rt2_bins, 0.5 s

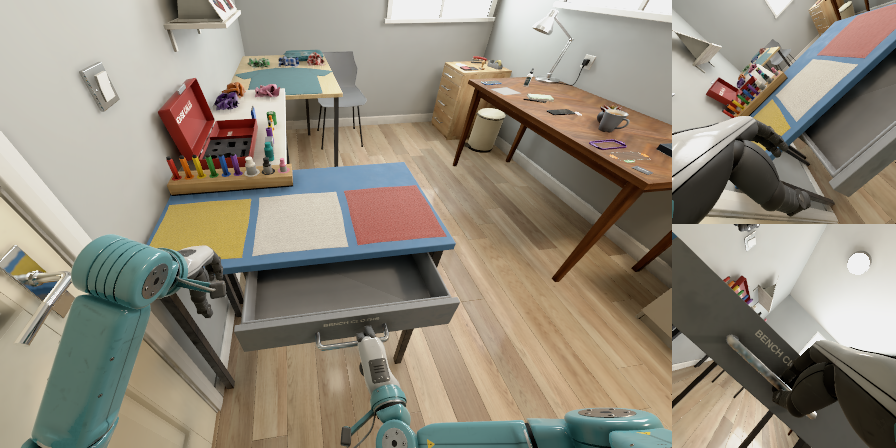R 430 -113 758, 71 0 -71, 71 1 71, 0, tips 14 42 122, 20 51 124, 4 49 123. L 471 174 953, 0 0 -100, -100 0 0, 64, tips 15 -7 125, 21 -86 125, 4 -87 125. Base. Head -8 42. Camera 144 -12 1392, 73 -10 -67, -14 -99 0

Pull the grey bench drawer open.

0 101 128 128 128 128 128 255 128 128 128 128 129 128 128 128 128 128 128 128 128 128 128 84 128 128 128 128 128 128 128 128 128 128 128 128 128 128
